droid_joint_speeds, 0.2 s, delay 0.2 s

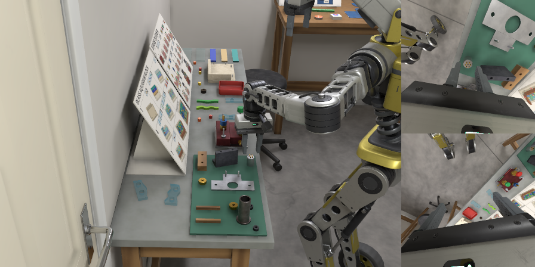R joints 132 7 -91 84 -49 98 -101, 339 36 363, 0 0 -100, 0 100 0, 110. L joints 67 102 -79 129 87 -78 -17, 270 405 70, 0 0 -100, 70 72 0, 34. Torso joints 415. Camera -366 1484 889, 53 -67 -52, -78 -62 1

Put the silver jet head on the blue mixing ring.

[0.00, 0.00, 0.00, 0.00, 0.00, 0.00, 0.00, 0.00, -0.15, -0.08, -0.16, -0.07, -0.19, 0.25, 0.05, 0.69, 0.000]
